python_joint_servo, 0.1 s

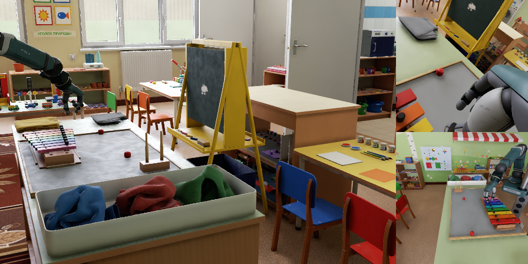R joints -87 35 78 28 23, 81 693 169, -24 8 -97, 37 93 -1, 13, tips 15 27 124, 15 67 126, 7 43 74. Torso joints 471. Base. Camera 1230 -782 534, -36 90 -25, 93 37 0
arm.servo_j([-1.515, 0.609, 1.364, 0.491, 0.406])
arm.gripper.move(0.013)
arm.move_thumb(0.015, 0.027, 0.124)
arm.move_index(0.015, 0.067, 0.126)
arm.move_middle(0.007, 0.043, 0.074)
torso.move(0.471)
base.move(0.000, 0.000, 0.000)

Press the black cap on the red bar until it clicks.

arm.servo_j([-1.513, 0.607, 1.367, 0.489, 0.405])
arm.move_thumb(0.015, 0.026, 0.124)
arm.move_middle(0.007, 0.043, 0.073)
base.move(0.000, 0.000, 0.073)
